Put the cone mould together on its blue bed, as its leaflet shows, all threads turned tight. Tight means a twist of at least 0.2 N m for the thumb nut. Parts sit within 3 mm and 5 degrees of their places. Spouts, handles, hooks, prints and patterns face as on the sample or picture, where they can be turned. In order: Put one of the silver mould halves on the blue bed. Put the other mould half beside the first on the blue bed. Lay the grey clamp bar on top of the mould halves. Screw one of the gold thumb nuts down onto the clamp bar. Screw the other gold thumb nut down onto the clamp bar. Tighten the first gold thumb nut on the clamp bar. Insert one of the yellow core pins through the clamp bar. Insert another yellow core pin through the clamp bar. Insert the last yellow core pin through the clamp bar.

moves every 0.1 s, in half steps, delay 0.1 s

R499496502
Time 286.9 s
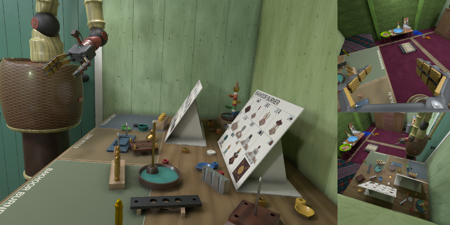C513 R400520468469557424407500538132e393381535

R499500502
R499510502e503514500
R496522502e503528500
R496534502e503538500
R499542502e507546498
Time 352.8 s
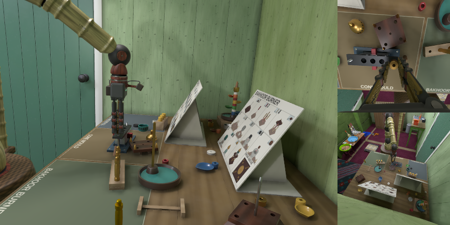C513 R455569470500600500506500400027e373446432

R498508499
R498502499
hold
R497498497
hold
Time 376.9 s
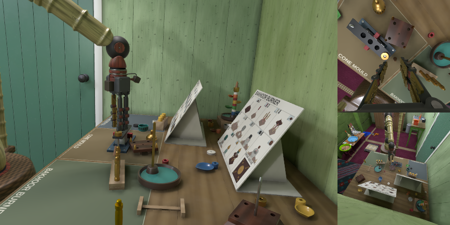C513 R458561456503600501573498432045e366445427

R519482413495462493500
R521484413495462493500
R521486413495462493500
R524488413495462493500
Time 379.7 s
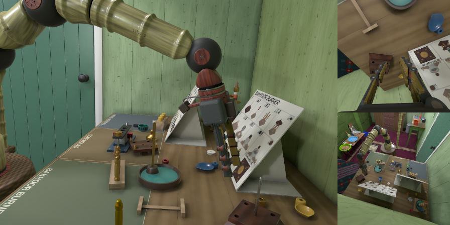C513 R545563385533594499535489593045e423471406

R582526512487466491500
R578538514488468492500
R571544513490474494500
R548546509494486495500
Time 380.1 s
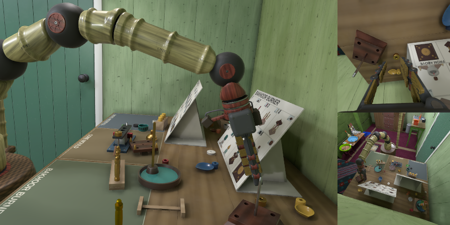C513 R563570387537593499511497599045e435484406

R525536505498494496500
R506518502
R499504502
R496500502
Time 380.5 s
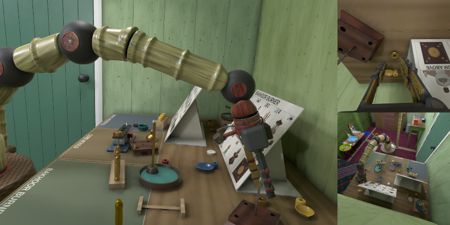C513 R570578388539592499503500600045e441492406

hold
hold
hold
hold
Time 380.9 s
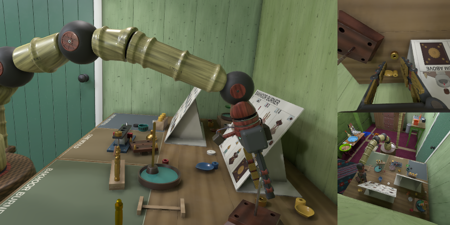C513 R570578388539592499503500600045e441492406

hold
R499496502
R497496503
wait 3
R496504502
R495512503
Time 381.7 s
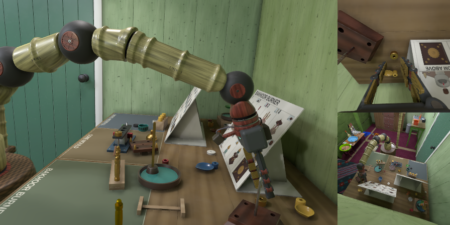C513 R570578389539592499503500600045e441492406

R493524505
R493530505500500500472
R492526503
R496514502
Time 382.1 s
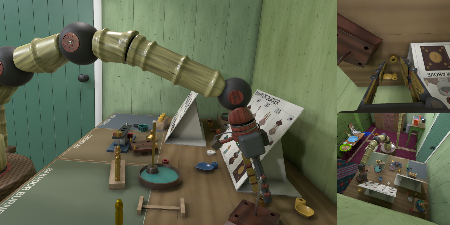C513 R570583390539592499504500600045e441493406

hold
hold
hold
hold
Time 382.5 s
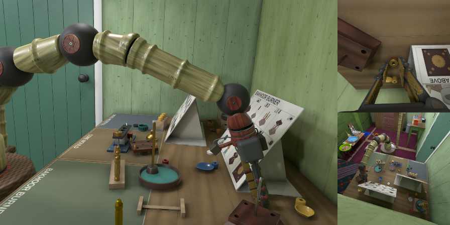C513 R569586390539592499504500600030e442494406

R497494500
R497488500
R497472500498498499500
R497452500
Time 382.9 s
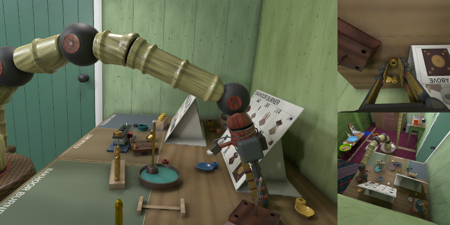C513 R569585390539592499503500600029e441493406

R493424502499494502500
R490404505499488504500
R486392507499482504500
R481390510498480506500
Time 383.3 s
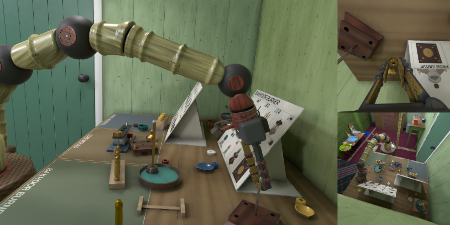C513 R568569391538593500497501600029e438487407

R473388516498476506500
R465390523498474506500
R455394528499474504500
R449400532498476506500
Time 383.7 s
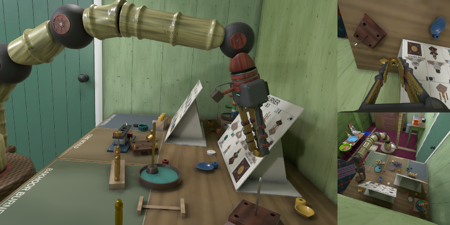C513 R564549393535594504482503598029e435482407

R438408539499476507500
R430420545500474506500
R422432552500474506500
R416440555499474504500
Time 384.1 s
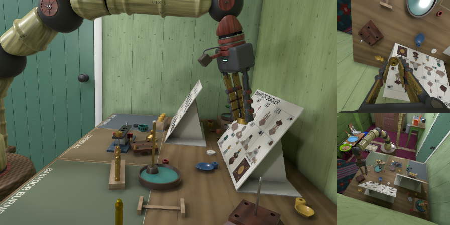C513 R552530401530595509465503593029e426471410

R411454561499474504500
R410464565502474504500
R409476567502474504500
R410486568502474504500
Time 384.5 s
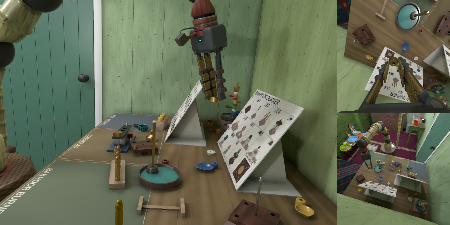C513 R534520414527595513448503585029e411459415

R409494573502474504500
R411500574502474504500
R414506576502474504500
R417512576503474503500
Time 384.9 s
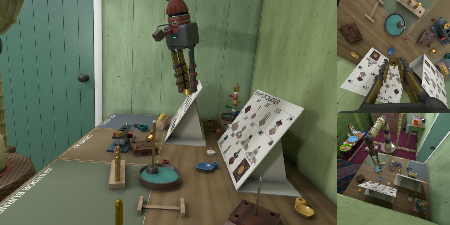C513 R515519429522596518433501574029e395450420

R420518579503474503500
R421522580503474503500
R423528581503474503500
R426530581504474501500
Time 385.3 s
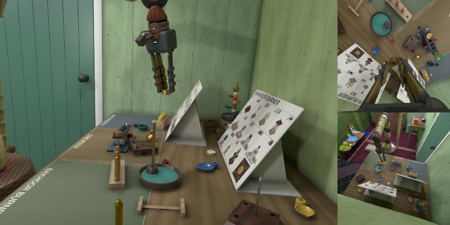C513 R497523448517596524419500559029e380446424

R430532582506474500500
R434534583506474500500
R437540583504474501500
R439542584506474500500
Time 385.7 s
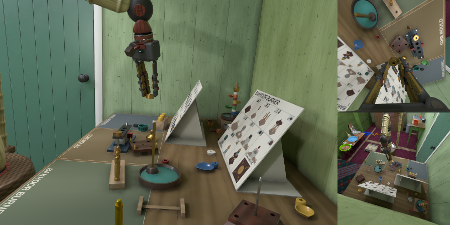C513 R482531466512595529409499542029e373445427

R440544583506474500500
R441546581507474498500
R444548581507476498500
R447552581507476498500
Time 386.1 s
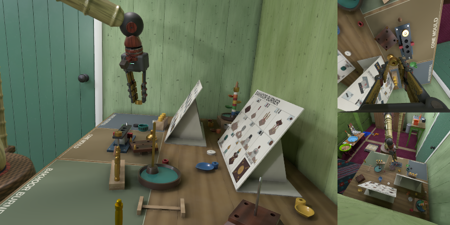C513 R472540482508594533404499526029e371445428

R450556581505476497500
R451560576507478498500
R458560564507484498500
R467556551504490498500
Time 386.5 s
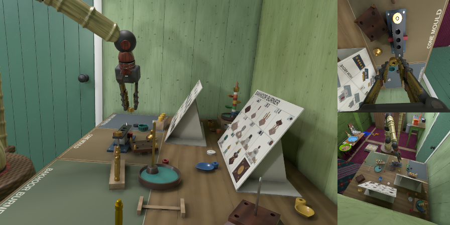C513 R461552500503593537400500510029e372447432

R478544532
R490530512
R496516502
hold
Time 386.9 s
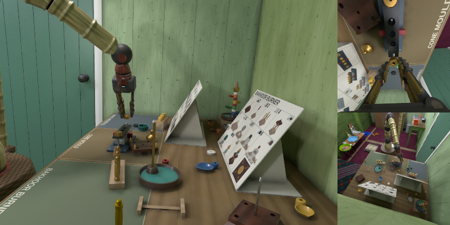C513 R457563507502592539400500505029e375449436

R498498499500498500500
hold
hold
hold
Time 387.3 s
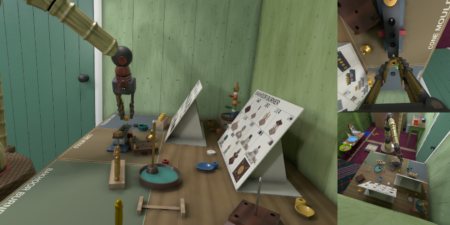C513 R457564508502592539400500504029e375449436

hold
hold
R498496496
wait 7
R498500499
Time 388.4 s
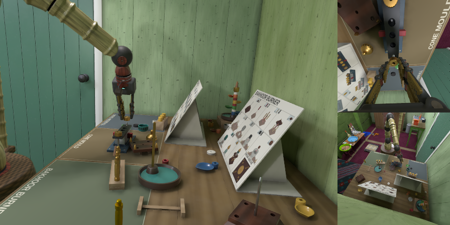C513 R457564507502592539400500504029e375449436

R498504499
R498508499
R498510499
R497510497
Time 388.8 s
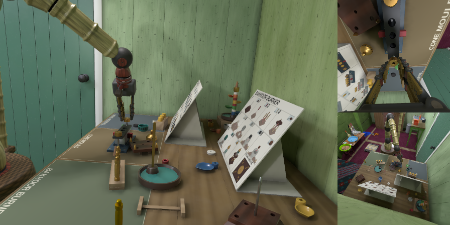C513 R457566507502592539400500505029e376450436

R497510497
R497510497
R497506497
R498502499
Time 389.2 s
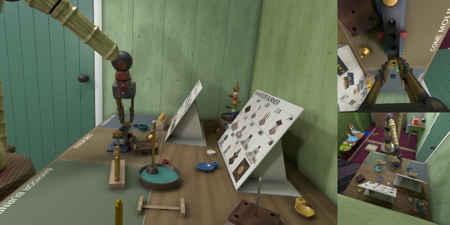C513 R457569507502592539400500504029e377450437

hold
hold
R498498499500502500510
hold
hold
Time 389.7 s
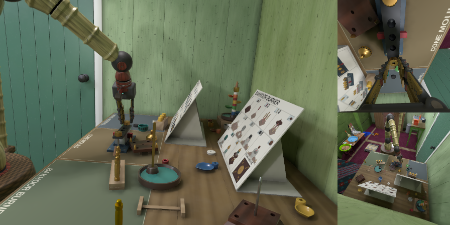C513 R457569507502592539400500505029e377450437

hold
hold
hold
hold
hold
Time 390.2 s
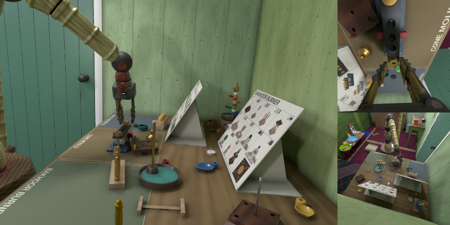C513 R457569507502592539400500505039e377450437

R498496496498496499500
R498498499494494498500
R498498499486488498500
R497500500480482499500
R498500499479480497500
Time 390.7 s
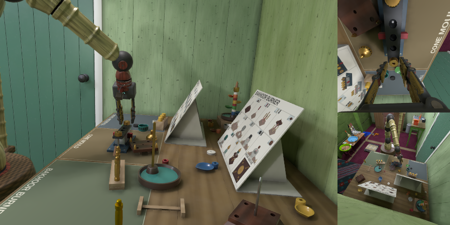C513 R457569507501594534400501500039e378451438

R498500499477480496500
R498498499475480495500
R498500499475480495500
R498500499477480496500
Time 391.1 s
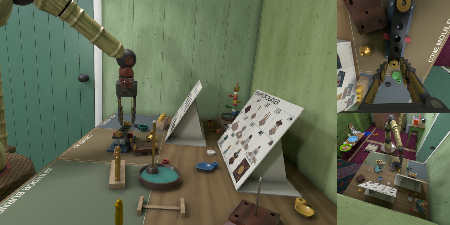C513 R457570507500599515401502483039e382452445

R498500499479480497500
R498498499483486499500
R498498499490492499500
R498496499496496499500
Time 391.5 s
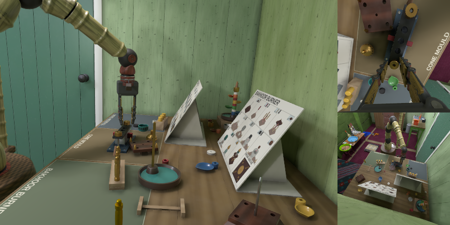C513 R457571508500600502404501472039e383453448

hold
hold
hold
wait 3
R496498499500462500500
